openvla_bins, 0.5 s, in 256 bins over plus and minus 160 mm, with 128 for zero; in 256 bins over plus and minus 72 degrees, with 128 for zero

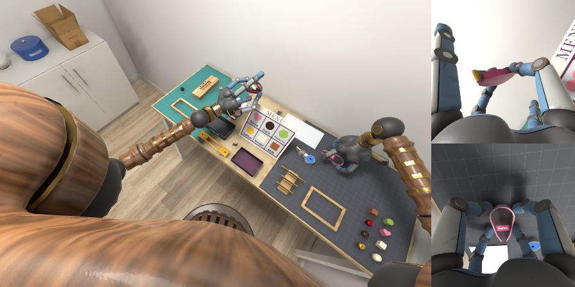R 603 80 832, 0 47 88, -100 1 0, 67, tips 0 -45 178, 41 0 178, 2 42 178, -43 -1 178. L 175 -245 738, 87 -49 0, 49 87 -9, 46, tips 0 33 177, 129 0 171, 0 -33 178, -129 0 171. Camera 789, 0 -47 -88

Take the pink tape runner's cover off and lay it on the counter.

128 123 119 128 128 128 116 128 125 129 132 128 129 127 131 129 125 128 129 128 128 128 128 128 128 41 128 128 128 128 128 128 128 128 128 128 128 128
